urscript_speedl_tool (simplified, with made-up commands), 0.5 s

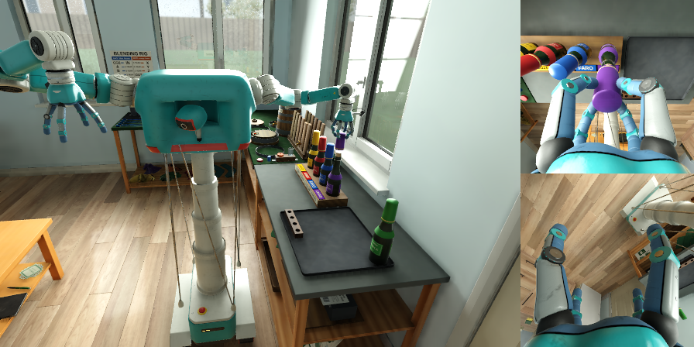R -511 245 760, 0 100 0, 99 0 15, 126, tips 0 -73 123, 72 0 123, 0 72 123, -72 0 123. L 398 426 1302, -1 100 1, 81 1 -59, 39, tips 0 26 123, 26 0 123, 0 -26 123, -25 0 123. Base. Camera 793, 1 44 90, 100 -2 0

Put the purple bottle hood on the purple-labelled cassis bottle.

right: speedl(in_tool([0.000, 0.000, 0.000, 0.00, 0.00, 0.00]), a=5)
right: rq_move(0)
right: set_thumb([0.000, 0.000, 0.000])
right: set_index([0.000, 0.000, 0.000])
right: set_middle([0.000, 0.000, 0.000])
right: set_ring([0.000, 0.000, 0.000])
left: speedl(in_tool([-0.003, 0.001, 0.114, 0.00, 0.00, 0.00]), a=5)
left: rq_move(207)
left: set_thumb([0.000, 0.000, 0.000])
left: set_index([0.000, 0.000, 0.000])
left: set_middle([0.000, 0.000, 0.000])
left: set_ring([0.000, 0.000, 0.000])
set_base([0.000, 0.000, 0.000])
